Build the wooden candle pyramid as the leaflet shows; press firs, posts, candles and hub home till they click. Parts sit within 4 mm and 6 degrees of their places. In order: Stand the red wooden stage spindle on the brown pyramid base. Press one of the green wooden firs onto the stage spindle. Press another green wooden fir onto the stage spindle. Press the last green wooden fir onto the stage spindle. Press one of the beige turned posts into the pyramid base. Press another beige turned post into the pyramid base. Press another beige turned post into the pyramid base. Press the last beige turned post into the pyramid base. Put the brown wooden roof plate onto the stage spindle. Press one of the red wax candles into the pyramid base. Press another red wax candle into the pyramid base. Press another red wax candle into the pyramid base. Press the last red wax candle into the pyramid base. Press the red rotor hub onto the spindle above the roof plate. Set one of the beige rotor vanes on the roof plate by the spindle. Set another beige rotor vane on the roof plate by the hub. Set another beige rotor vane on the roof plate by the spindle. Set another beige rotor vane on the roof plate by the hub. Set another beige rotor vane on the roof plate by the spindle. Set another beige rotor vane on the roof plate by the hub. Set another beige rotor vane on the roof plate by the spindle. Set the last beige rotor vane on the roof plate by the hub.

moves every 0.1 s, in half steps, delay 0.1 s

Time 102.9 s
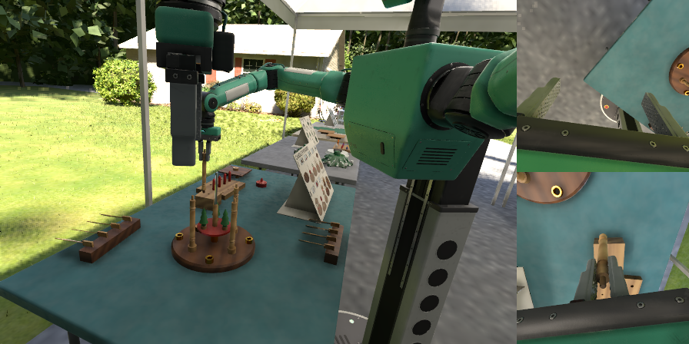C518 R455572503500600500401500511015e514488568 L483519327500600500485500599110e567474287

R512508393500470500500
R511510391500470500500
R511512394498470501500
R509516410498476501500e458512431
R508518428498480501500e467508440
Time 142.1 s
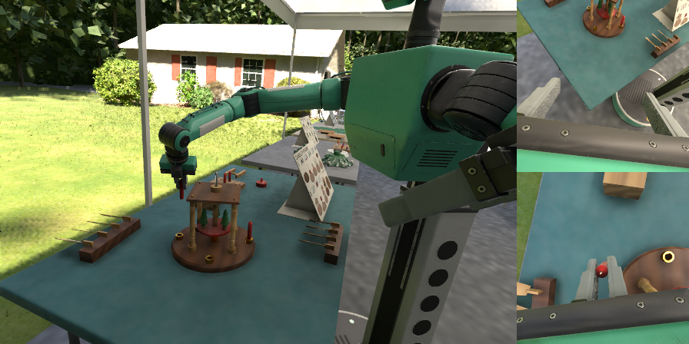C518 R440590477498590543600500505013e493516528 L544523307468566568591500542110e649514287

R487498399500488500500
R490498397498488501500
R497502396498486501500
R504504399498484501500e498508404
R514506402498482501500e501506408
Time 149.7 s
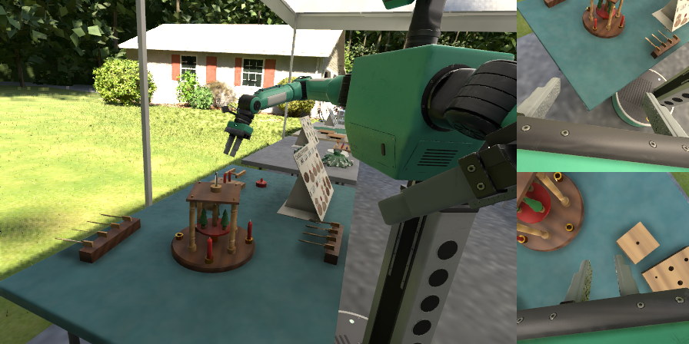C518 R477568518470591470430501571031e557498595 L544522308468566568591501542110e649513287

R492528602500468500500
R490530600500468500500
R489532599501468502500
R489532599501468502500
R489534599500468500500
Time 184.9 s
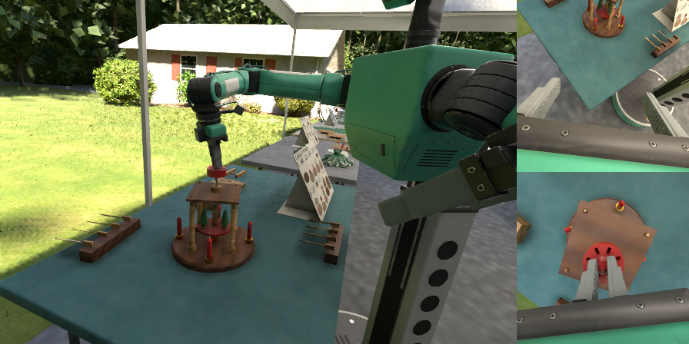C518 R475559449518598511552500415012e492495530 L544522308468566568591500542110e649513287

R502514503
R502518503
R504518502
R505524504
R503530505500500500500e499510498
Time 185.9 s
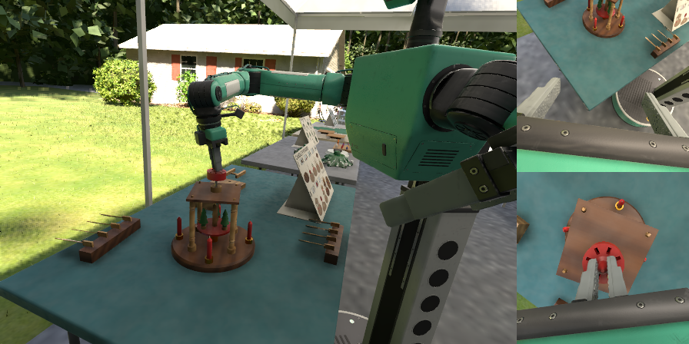C518 R475561448518598511552500415012e492496530 L544523308468566568591501542110e649513287

R502496503
R504494502
hold
R504494502
R502496503
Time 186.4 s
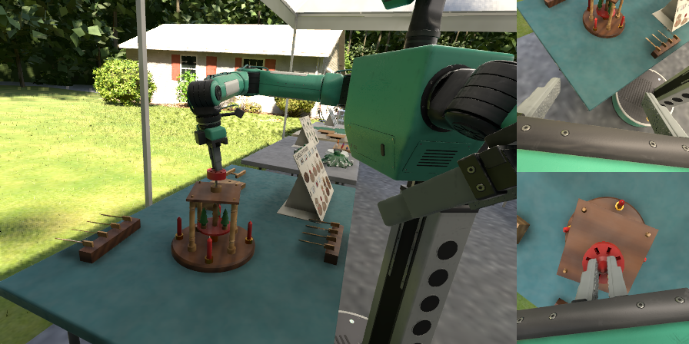C518 R475561449518598511552500415012e492495530 L544522308468566568591501542110e649513287

hold
hold
R502500503
R502504503500498500516
hold
R502500503500500500500
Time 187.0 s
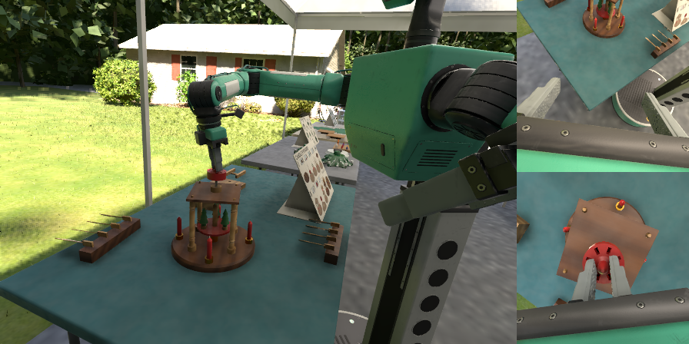C518 R475562449518598511553500415028e492496530 L544522308468566568591501542110e649513287

hold
R500496503
R497478500
R496458498
R494448499500502500500
R496444505500506500500e502468499
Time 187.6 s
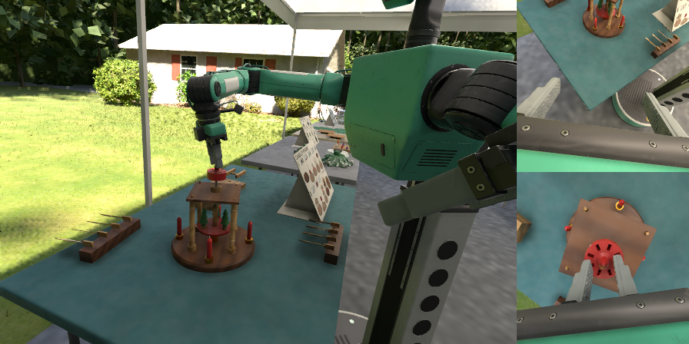C518 R474557448518598511553500415028e492494530 L544522308468566568591500542110e649513287

R507446527502522496500
R520448552503538493500
R531450571503550490500
R534452582504558488500
R536456585502560486500e548488588
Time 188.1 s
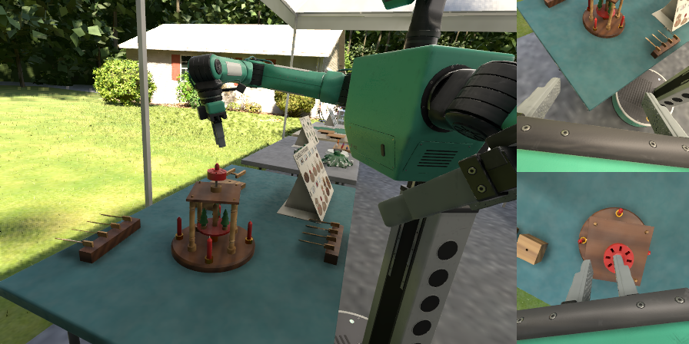C518 R477543457524597507529500404028e496487540 L544522308468566568591500542110e649513287

R537460587501560487500e558488591
R537462587501560487500e566494593
R538466588498560487500e575500591
R535470588496560488500
R534474589496560488500
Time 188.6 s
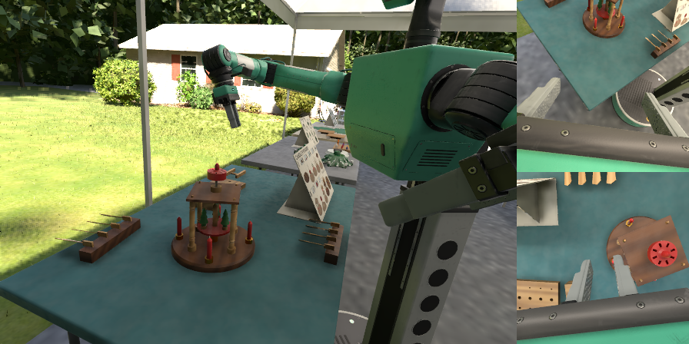C518 R486532480535593489472499404028e513485566 L544523308468566568591500542110e649513287

R533476592494560487500
R532480593492560489500
R531484591493558490500
R529486590491558491500
R529490590490558493500
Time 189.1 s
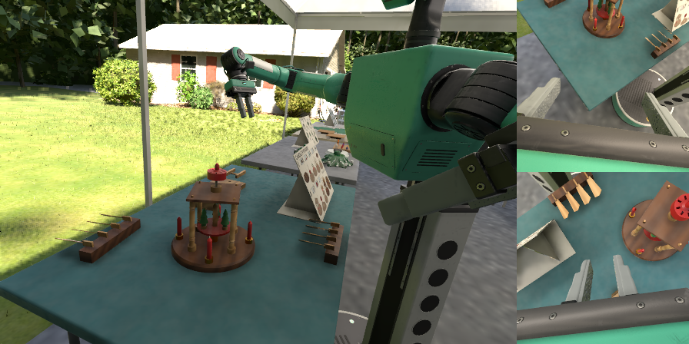C518 R495527504531588464425499434028e542491589 L544522308468566568591501542110e649513287

R528494591489558495500
R524496589489560495500
R524496589489560495500
R523494587489558498500e623536508
R520494584488554501500e613538500
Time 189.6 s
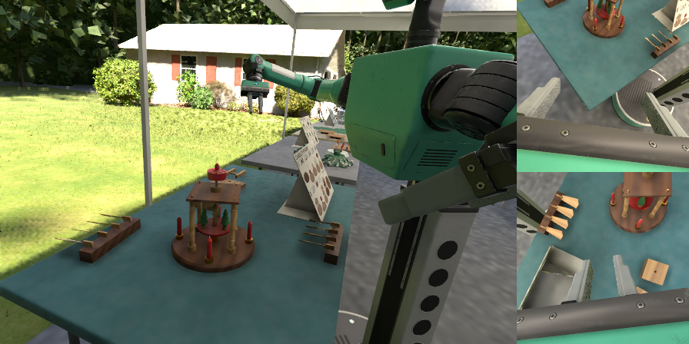C518 R502525529508582443401500485028e578499599 L544522308468566568591501542110e649513287

R518494573491540501500e584530494
R515492556496524501500
R508494529498512501500
hold
hold
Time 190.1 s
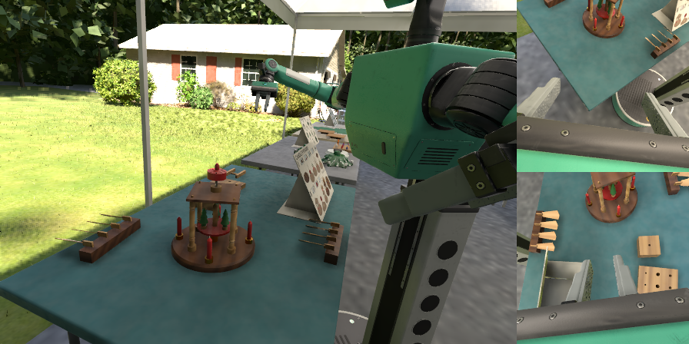C518 R506524546488577438402499518028e599506599 L544522308468566568591500542110e649512287

hold
hold
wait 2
R502498499
hold
hold
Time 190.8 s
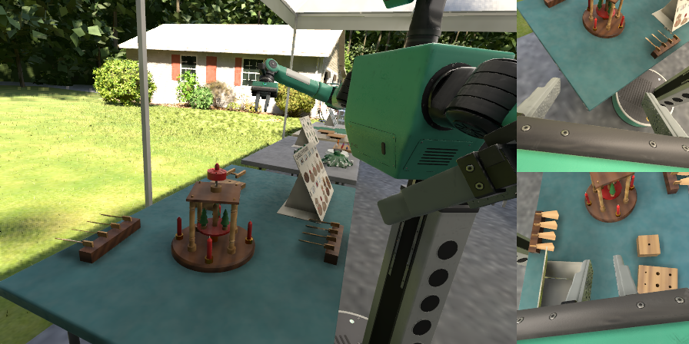C518 R506524545488578438402499518028e599506599 L544522308468566568591501542110e649512287

hold
B500500498
B501502490
B503503478
B504505467
B505506457
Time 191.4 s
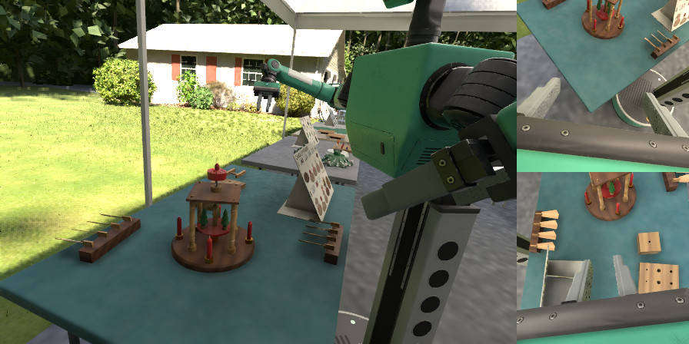C518 R509524548486578439402499521028e603506598 L539522310470566569592501539110e643512285

B506507447
B506508439
B507509432
B508510428
B509511423
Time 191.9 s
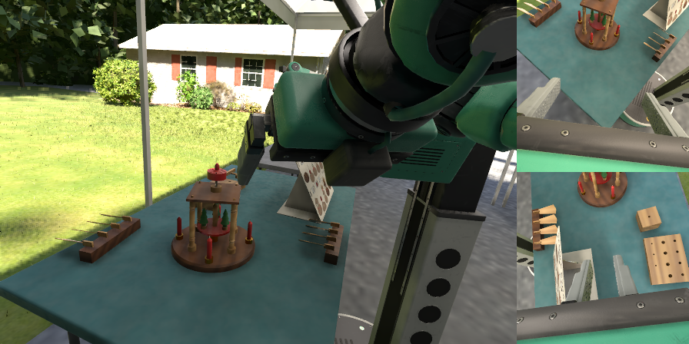C518 R530524563474578443409499540028e633506593 L511522323485566573598501519110e608512278

B509511422
B509510421
B509510423
B508510428
B507509433
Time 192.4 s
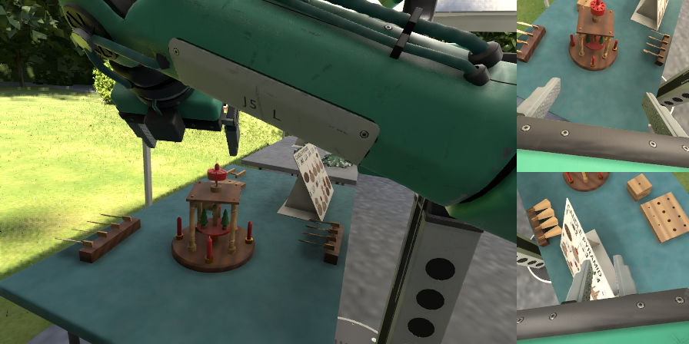C518 R565524576458578453424499565028e672506575 L477522352507566574599500490110e557512281

B507508439
B506507447
B504506457
B503505467
B502503479
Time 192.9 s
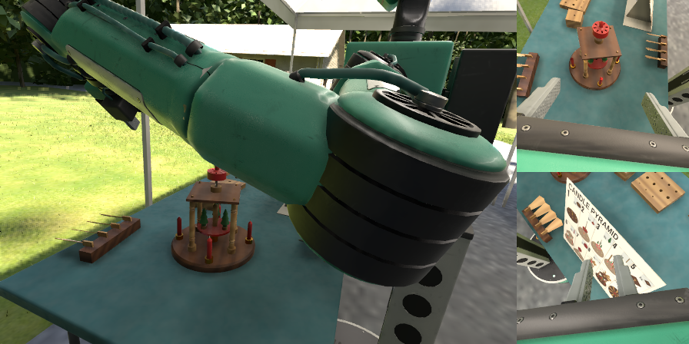C518 R592524579449578463440499580028e697506555 L458522379523567571595500469110e521512292

B501501490
hold
hold
hold
hold
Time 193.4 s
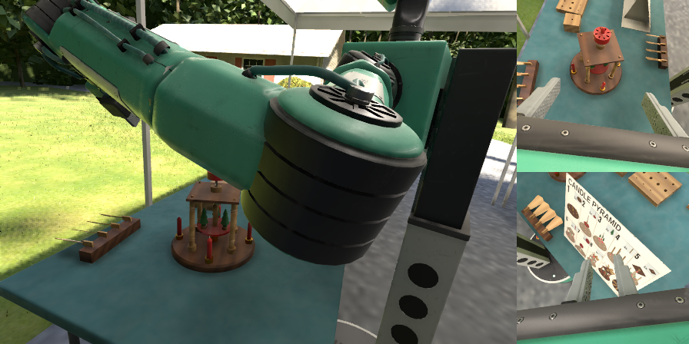C518 R597524579448578465443499582028e701506550 L456522385526567570594501465110e515512295

L490514514498496501460
L474530533496492501460
L460546551490478503460
L448556562482464506460
L446560566475454506460
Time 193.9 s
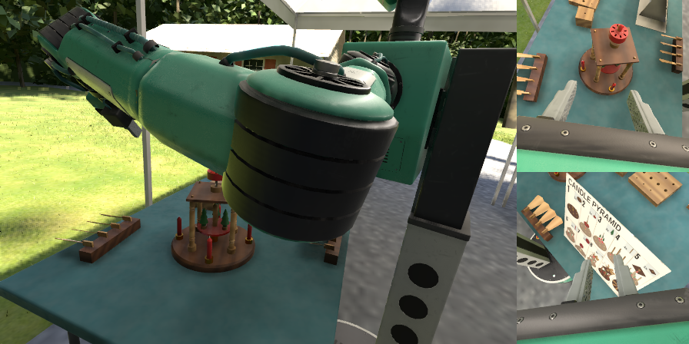C518 R597524579448578465443499582028e701506551 L449530393517571569597500476057e511509296

L444562567472446503475
L443564565471442501500
L445562564472444498500
L448562564472446495500
L449562563474446494500
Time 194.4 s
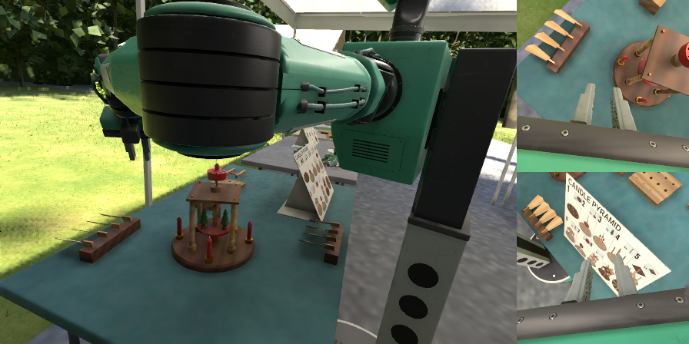C518 R597524579448578465443499582028e701506551 L433548411488587548597499525022e493499305

L450562565476448490500e400468594
L452562564477450489500e403468606
L454562562479454488500e410474615
L455560564481456487500
L454560567484458487500
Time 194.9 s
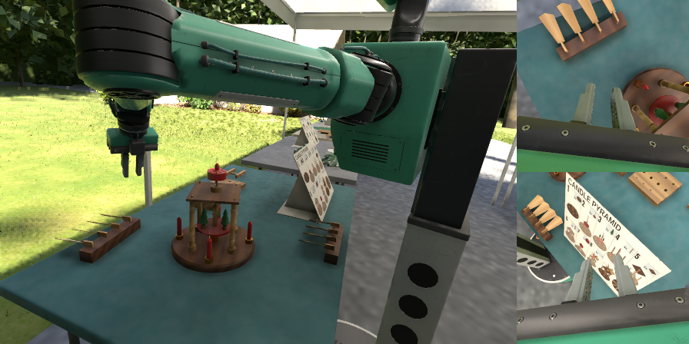C518 R597524579448578465443499582028e701506550 L420566429483596521576500565022e467492330

L456562566485460486500
L458564565487460485500
L458564565490462485500
L459564566492464486500
L460562565494466485500e479540626
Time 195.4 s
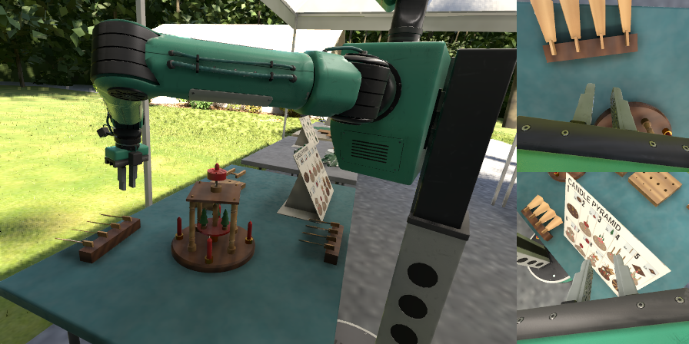C518 R597524579448578465443499582028e701506550 L408584447493600504547500588022e452494363

L459564563494468485500e490544627
L461564562496472488500
L472562547499478491500
L482556530498486494500
L491550511500492497500
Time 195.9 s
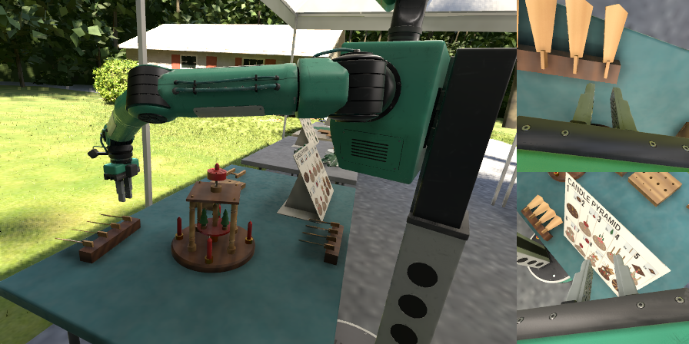C518 R597524579448578465443499582028e701506550 L398601463505600498523500597022e449508395

L500540500
L501522494
hold
hold
hold
L496486481
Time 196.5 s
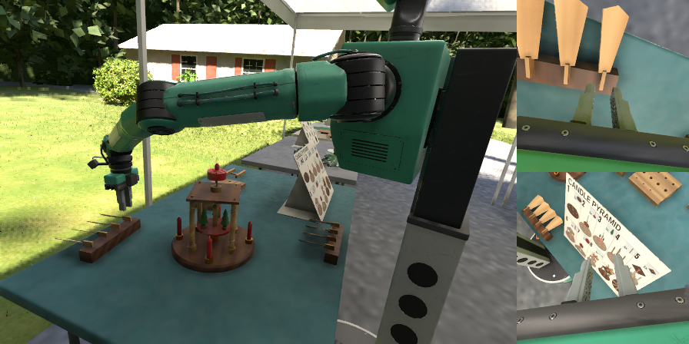C518 R597524579448578465443499582028e701506550 L398609464506600499521500598022e451515401

L491476460
L485476442500502500500
L484484440e494484465
L486506456500502500500
L494528475498502501500
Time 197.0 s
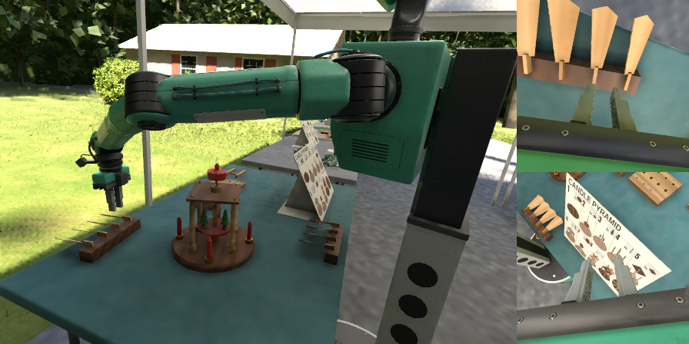C518 R597524579448578465443499582028e701506550 L394604452506600499522500598022e450511392

L501538487
L501532494
L502518499
hold
L500498497
